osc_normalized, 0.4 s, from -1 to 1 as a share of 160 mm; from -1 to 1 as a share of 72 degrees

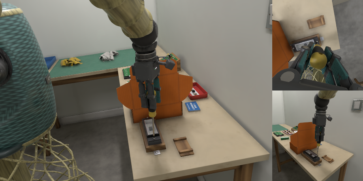R 561 -181 211, 1 2 -100, -56 -83 -2, 31. Camera 456 -809 549, 9 90 -42, 98 -15 -12

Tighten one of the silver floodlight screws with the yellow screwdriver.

[-0.021, -0.007, -0.001, 0.005, 0.005, -0.374, 0.61]
